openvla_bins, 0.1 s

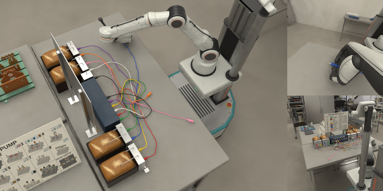R -163 -391 2051, -23 12 96, 89 -38 26, 9, tips 24 44 155, 25 88 156, 9 62 105, -14 57 94, -30 55 85. Base. Camera 1583, 4 -51 -86

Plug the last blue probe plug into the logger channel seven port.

128 129 130 128 128 128 17 128 128 128 128 128 128 128 128 128 128 128 128 128 128 128 128 128 128
